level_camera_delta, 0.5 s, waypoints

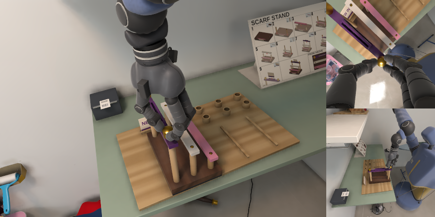R -37 351 377, 2 100 4, 86 0 -51, 15, tips 0 -19 177, 15 18 177, -15 17 178. Base. Camera 607, -8 62 78, 99 12 0

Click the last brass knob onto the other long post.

R501514504500500501486t500509497i500494498m500492498 B500500500
